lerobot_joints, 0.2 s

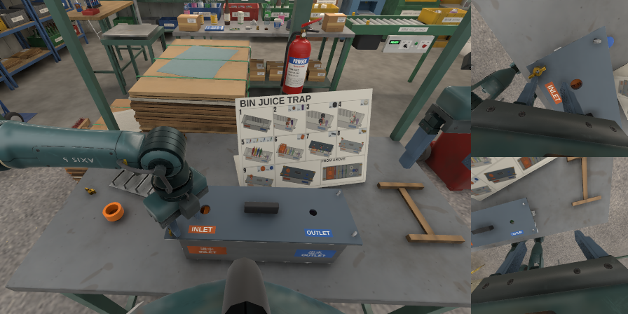R joints 99 72 -79 115 -79 106 46, 380 -328 317, 0 -1 -100, 0 -100 1, 96. L joints 85 40 -98 123 -100 83 -46, 353 119 140, 1 0 -100, 77 -64 0, 45. Torso joints 490. Base. Camera 112 3 572, 72 2 -69, 3 -100 0
{"right_j1.pos": 99.4, "right_j2.pos": 71.8, "right_j3.pos": -79.3, "right_j4.pos": 115.3, "right_j5.pos": -79.0, "right_j6.pos": 106.4, "right_j7.pos": 45.5, "right_grip.pos": 87, "left_j1.pos": 85.1, "left_j2.pos": 39.7, "left_j3.pos": -98.3, "left_j4.pos": 122.7, "left_j5.pos": -99.8, "left_j6.pos": 82.6, "left_j7.pos": -45.7, "left_grip.pos": 41, "t1.pos": 490.1, "forward.pos": 0.0, "left.pos": 0.0, "turn_left.pos": 0.0}

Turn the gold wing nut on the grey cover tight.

{"right_j1.pos": 99.4, "right_j2.pos": 71.6, "right_j3.pos": -79.4, "right_j4.pos": 115.2, "right_j5.pos": -79.1, "right_j6.pos": 106.4, "right_j7.pos": 45.6, "right_grip.pos": 87, "left_j1.pos": 85.1, "left_j2.pos": 43.6, "left_j3.pos": -98.6, "left_j4.pos": 123.2, "left_j5.pos": -99.5, "left_j6.pos": 82.3, "left_j7.pos": -49.5, "left_grip.pos": 42, "t1.pos": 490.2, "forward.pos": 0.1, "left.pos": 0.1, "turn_left.pos": 0.0}
